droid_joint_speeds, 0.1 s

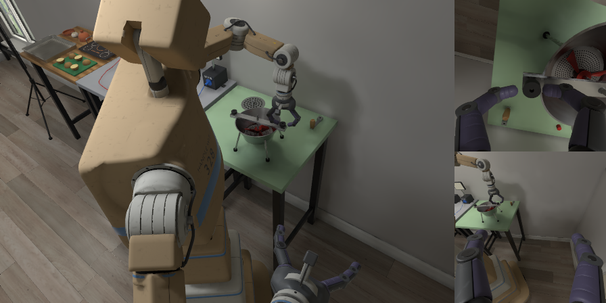R joints -4 57 54 133 -84 34 173, 301 -301 465, 44 80 -41, 84 -53 -12, 126, tips 0 -74 146, 0 74 147. L joints 73 59 -91 93 -74 -10 100, 352 421 151, 0 0 -100, -92 38 0, 33, tips 0 25 130, 0 -25 131. Torso joints 695. Base. Camera 185 -606 1046, -5 71 -70, 99 -3 -10

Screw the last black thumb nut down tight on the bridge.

[0.00, 0.00, 0.00, 0.00, 0.00, 0.00, 0.00, 0.00, 0.000, 0.000, 0.000, 0.000, 0.000, 0.000, 0.00, 0.00, 0.00, 0.00, 0.00, 0.00, 0.00, 0.79, 0.000, -0.055, 0.002, 0.000, 0.061, 0.001, 0.000, 0.000, 0.000, 0.00]
